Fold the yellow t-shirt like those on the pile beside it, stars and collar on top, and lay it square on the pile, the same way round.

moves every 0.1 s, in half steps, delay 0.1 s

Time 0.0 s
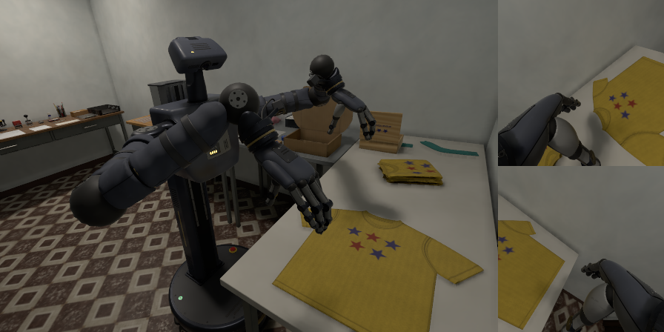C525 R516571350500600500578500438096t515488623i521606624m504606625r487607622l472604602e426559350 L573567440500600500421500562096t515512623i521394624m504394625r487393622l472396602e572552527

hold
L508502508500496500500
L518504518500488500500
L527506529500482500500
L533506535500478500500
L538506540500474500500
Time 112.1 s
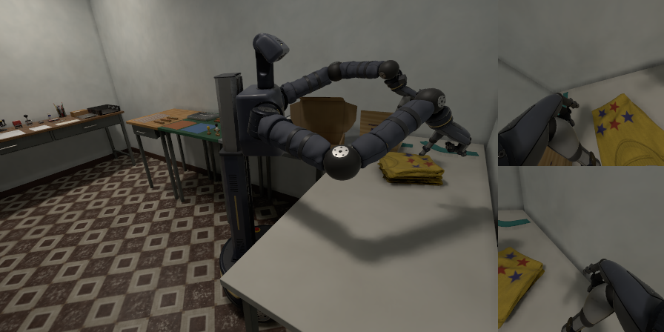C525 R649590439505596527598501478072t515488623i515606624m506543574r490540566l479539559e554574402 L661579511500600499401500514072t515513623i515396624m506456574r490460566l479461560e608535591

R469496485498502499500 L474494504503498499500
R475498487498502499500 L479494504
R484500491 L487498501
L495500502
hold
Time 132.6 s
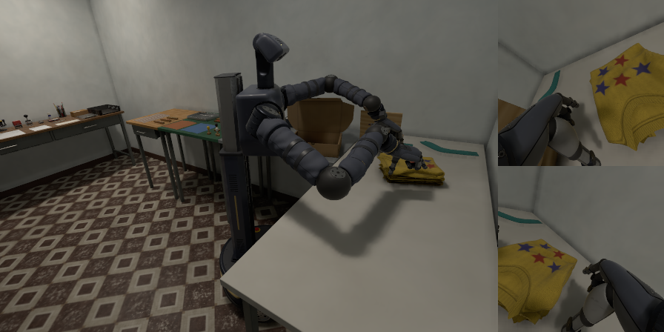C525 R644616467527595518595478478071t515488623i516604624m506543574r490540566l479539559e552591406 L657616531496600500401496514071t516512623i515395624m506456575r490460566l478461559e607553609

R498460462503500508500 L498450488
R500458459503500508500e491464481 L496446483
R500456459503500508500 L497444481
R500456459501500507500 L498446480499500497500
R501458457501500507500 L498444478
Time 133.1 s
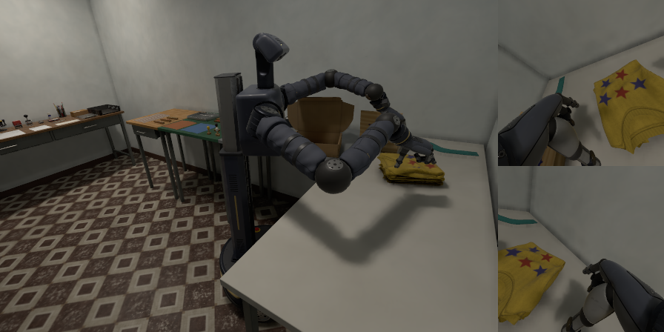C525 R643604456519596521596485477071t515488623i516604624m506543574r490540566l479539559e549582401 L657601526498600500401498514071t516512623i515395624m506456575r490460566l478461559e607545606

R501460457503498508500 L498446478
R501460457503500508500 L498446473
R502464460503500508500 L496450472501500498500e500472474
R503470462503500508500 L496454472e499474476
R502474464501500507500 L499460476e499478476
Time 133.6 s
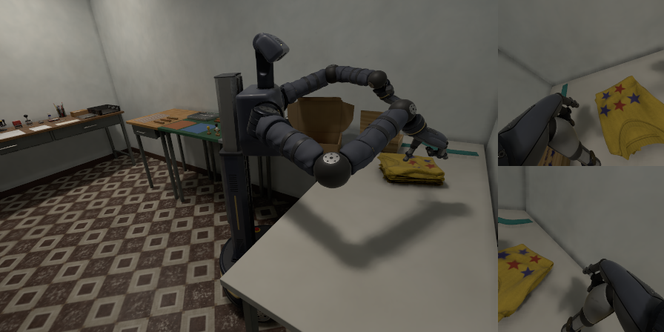C525 R643594445512596524597493477071t515488623i516604624m506543574r490540566l479539559e548576398 L656587519499600500401499513071t516512623i515395624m506456575r490460566l478461559e607538600

R502478468501500507500 L499464476e499480476
R503480473501500507500 L499470476
R504484476502500505500 L498474478499500497500
R504488480501500503500 L500478480
R502492484500500504500 L499482482
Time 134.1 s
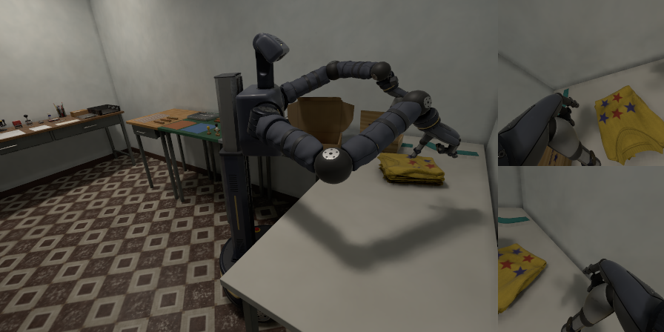C525 R644590438507596525597498477071t515488623i516604624m506543574r490540566l479539559e548573398 L656579513500600500401500513071t516512623i515395624m506456575r490460566l478461559e607534594

R500496489 L500488489
hold
R500500500
hold
hold
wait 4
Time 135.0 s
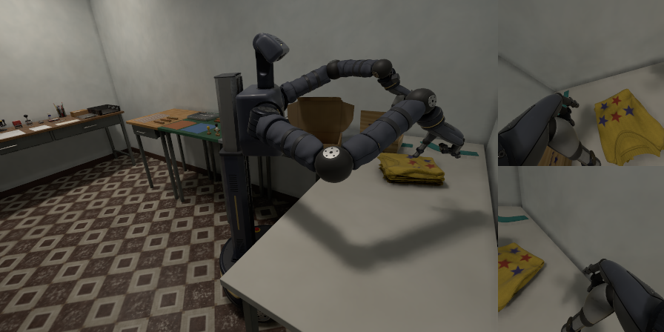C525 R644589436506597525597500478071t515488623i516604624m506543574r490540566l479539559e549573398 L656578512500600500401500513071t516512623i515395624m506456575r490460566l478461559e607534593

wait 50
R510506506t500506502i500497501
R520514515t500515501i500489501
R526522522497500501500t500515501i500488501
R528524522t500511500i500488500
R530524526497500501500t500510500i500489500
R532526526t500512500i500489500 L498500499
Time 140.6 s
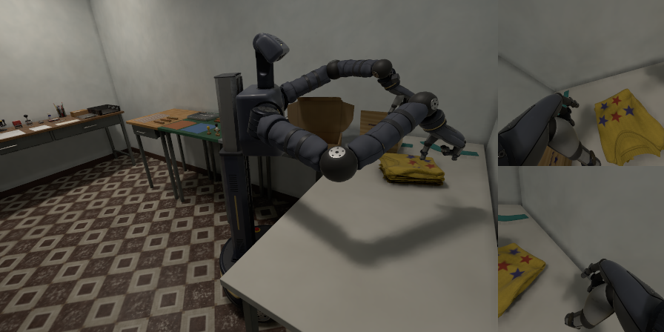C525 R650594441505597524597500478047t515504625i516590626m506543574r490540566l479539559e555575403 L656578512500600500401500513071t516512623i515395624m506456575r490460566l478461559e607534593

R533528529496500500500t500511500i500489500
R533530529t500510500i500489500
R533532531496500500500t500509500i500488500
R533534531t500509500i500488500e530506528
R533532531496500498500t500510500i500489500e528504527
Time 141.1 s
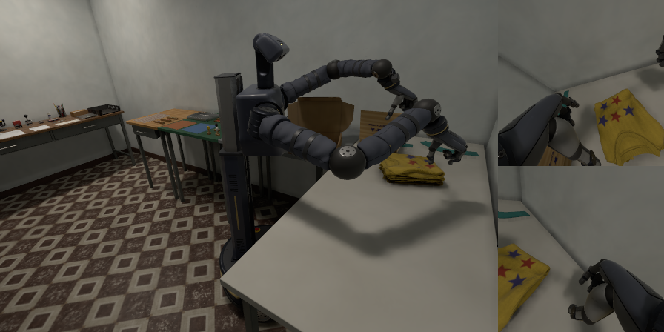C525 R659602448504598521597501478022t515520625i516571626m506543574r490540566l479539559e563577410 L656578512500600500401500513071t516512623i515395624m506456575r490460566l478461559e607534593

R531532530496500500500t500510500i500494500
R529534529496500500500t500505500i500496500
R527534529496500500500t500501499i500497499
R524532525t500502500i500499500
R520530524496500500500t500502500
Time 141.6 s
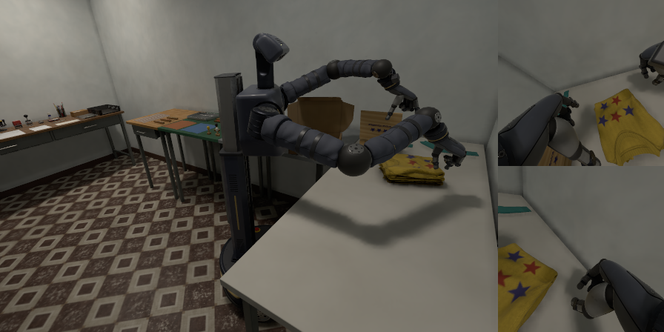C525 R666610455504598517598500478008t515530625i516562626m506543574r490540566l479539559e569579416 L656578512500600500401500513071t516512623i515395624m506456575r490460566l478461559e607534593

R518528520
R516528520496502500500
R515526517
R512524514
R508522512
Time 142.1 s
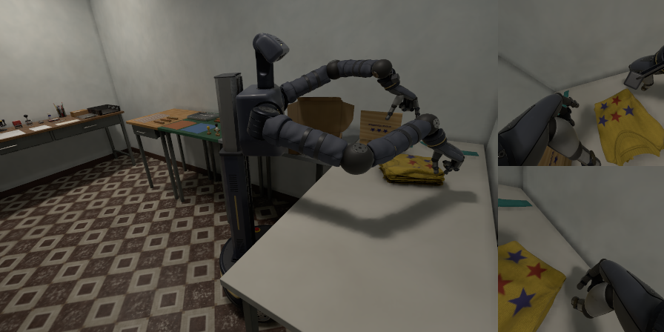C525 R671618461503599514597500477007t515532625i516562626m506543574r490540566l479539559e574582424 L656578512500600500401500513071t516512623i515395624m506456575r490460566l478461559e607534593

R505520509
R503516508
R502512505
R503512503
R501510503
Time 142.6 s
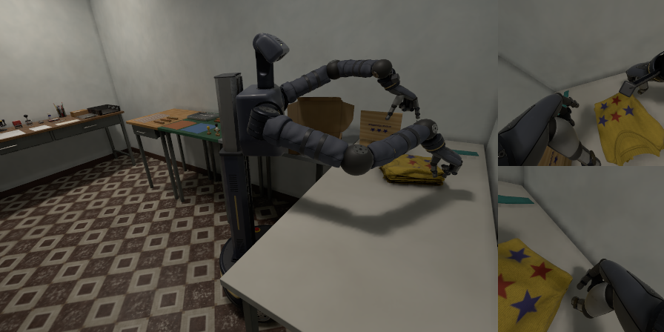C525 R673623463503599514597500477007t515532625i516562626m506543574r490540566l479539559e575584426 L656578512500600500401500513071t516512623i515395624m506456575r490460566l478461559e607534593

R500506504
R501502507
R501500507
R501498507
R502498510
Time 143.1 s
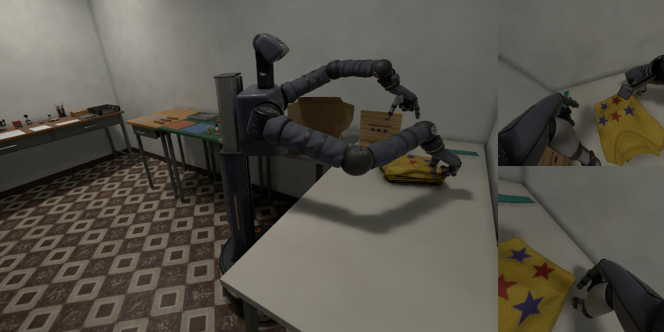C525 R673624464503599514597500477007t515532625i516562626m506543574r490540566l479539559e575584426 L656578512500600500401500513071t516512623i515395624m506456575r490460566l478461559e607534593

R502500512
hold
hold
hold
hold
hold
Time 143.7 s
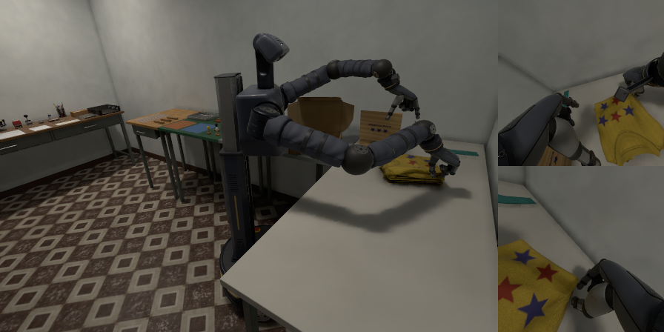C525 R673624466503599514597500477007t515532625i516562626m506543574r490540566l479539559e576584427 L656578512500600500401500513071t516512623i515395624m506456575r490460566l478461559e607534593

R498498499
hold
hold
hold
hold
hold
hold
R500500500
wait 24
R502500505
R502500510
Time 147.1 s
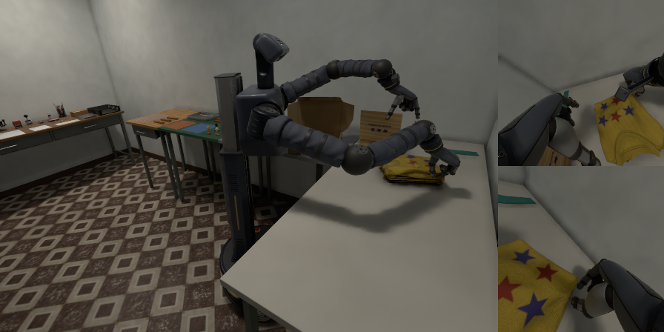C525 R673624466503599514597500477006t515532625i516562626m506543574r490540566l479539559e576584428 L656578512500600500401500513071t516512623i515395624m506456575r490460566l478461559e607534593

R502498512
R502498512
R502500512
R502500512
R502500510
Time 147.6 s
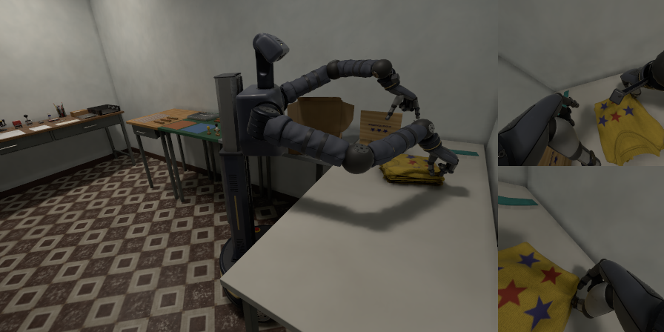C525 R674624469503599514597500477006t515532625i516562626m506543574r490540566l479539559e577584429 L656578512500600500401500513071t516512623i515395624m506456575r490460566l478461559e607534593

R502500510
R501500507
R501500507
hold
hold
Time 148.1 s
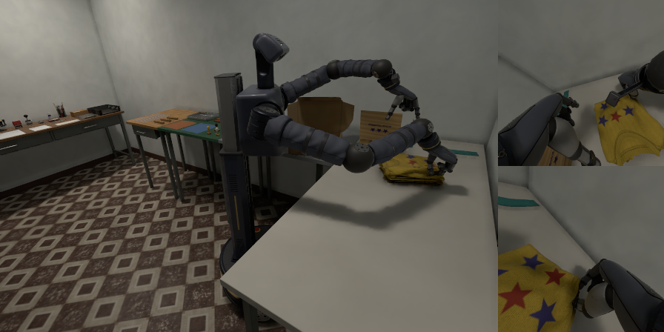C525 R674624471503599514597500477006t515532625i516562626m506543574r490540566l479539559e578584431 L656578512500600500401500514071t516512623i515395624m506456575r490460566l478461559e607534593

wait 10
R499498497t499493500i499506500
R499498493t499485500i499515500
R496498488t500478500i500522500e498494490
R497500486t501474500i500526500e496490488
R496498483t501475500i500526499e496498490
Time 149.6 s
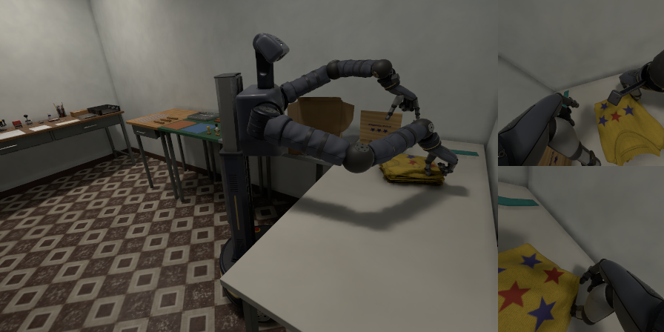C525 R674624469503599514597500477039t515510625i515585626m506543574r490540566l479539559e577583429 L656578512500600500401500513071t516512623i515395624m506456575r490460566l478461559e607534593

R495498485t500480499i500520498e497502492
R497500486t500487498i500512498e495500491
R497500486
R496498488t500497499
R496498490i500501500
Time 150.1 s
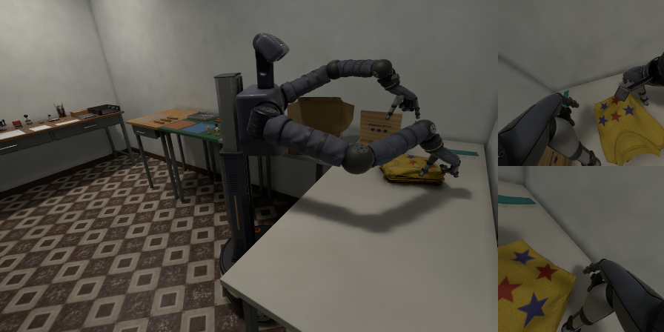C525 R673624465503599514597500477071t515489623i515605624m506543574r490540566l479539559e576583427 L656578512500600500401500513071t516512623i515395624m506456575r490460566l478461559e607533593

R496494490
R494488489
R493484486
R490480483503500499500
R487476479
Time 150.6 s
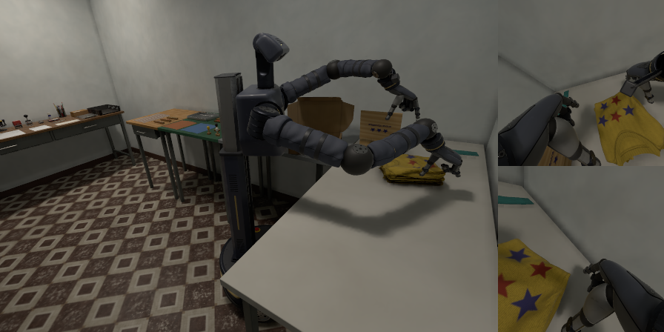C525 R671621461504599515597500477072t515488623i515606624m506543574r490540566l479539559e574582423 L656578512500600500401500513071t516512623i515395624m506456575r490460566l478461559e607534593

R484474476
R482470475503500499500
R478466474504500500500
R475462472
R472458469503498499500
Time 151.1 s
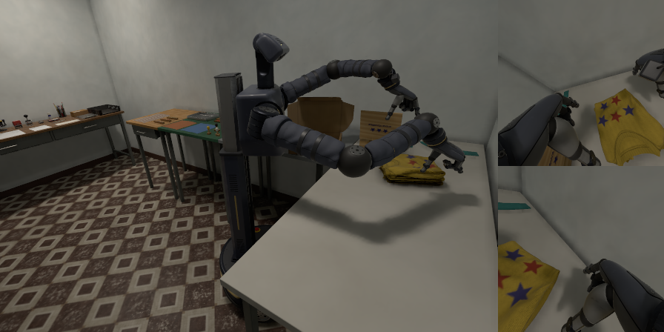C525 R666612455504598517597500477072t515488623i515606624m506543574r490540566l479539559e569580416 L656578512500600500401500514071t516512623i515395624m506456575r490460566l478461559e607534593

R470458468504498500500
R468458467
R466458468504500502500
R465458470504500500500
R465460470e468478467
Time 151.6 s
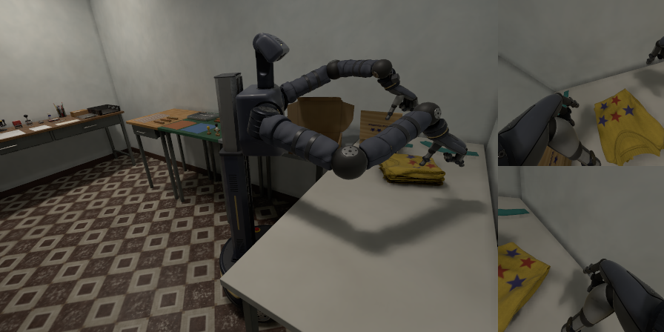C525 R658602447505598520597500478072t515488623i515606624m506543574r490540566l479539559e563577409 L656578512500600500401500514071t516512623i515395624m506456575r490460566l478461559e607534593

R467464471503500499500e467478469
R468466474e470486474
R469470476504500500500e474496480
R472476478e475492481
R476480479e476494484
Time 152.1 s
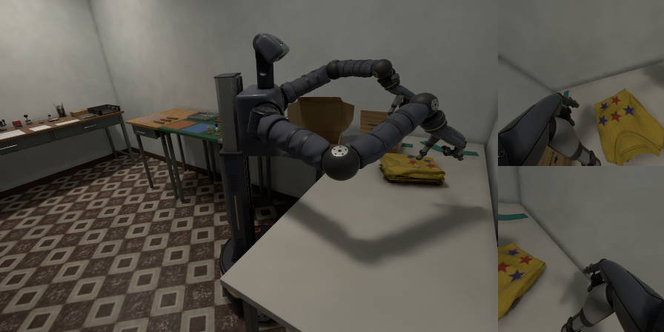C525 R649593440506597523597500477072t515488623i515606624m506543574r490540566l479539559e553573401 L656578512500600500401500514071t516512623i515395624m506456575r490460566l478461559e607534593

R478482484502500501500e481496488
R479486487e481494488
R483490489503500499500e483494489
R487492490503500499500e486502492
Re494504498
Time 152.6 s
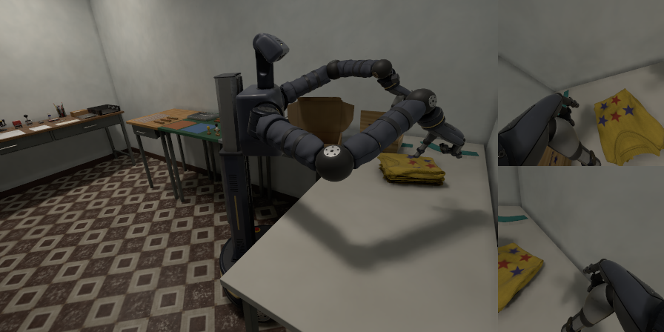C525 R644589436506597525597500477072t515488623i515606624m506543574r490540566l479539559e549572398 L656578512500600500401500514071t516512623i515395624m506456575r490460566l478461559e607534593

hold
R500500500
hold
hold
hold
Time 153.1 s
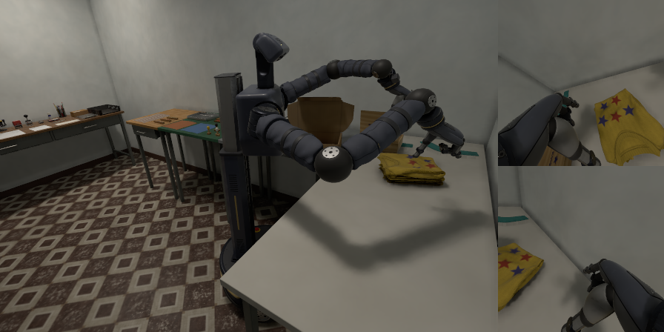C525 R644589436506597525597500478072t515488623i515606624m506543574r490540566l479539559e548572398 L656578512500600500401500513071t516512623i515395624m506456575r490460566l478461559e607533593

hold
hold
hold
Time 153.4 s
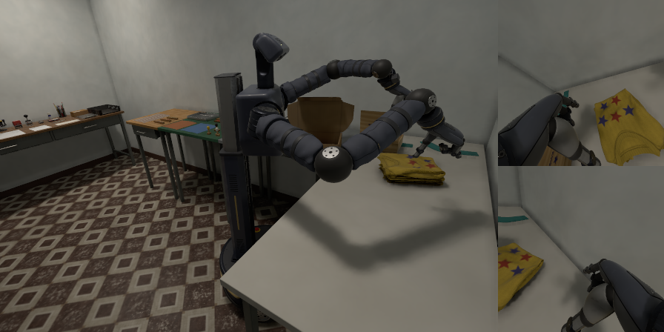C525 R644589436506597525597500477072t515488623i515606624m506543574r490540566l479539559e548572398 L656578512500600500401500513071t516512623i515395624m506456575r490460566l478461559e607533593

hold
hold
hold
hold
hold
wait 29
done
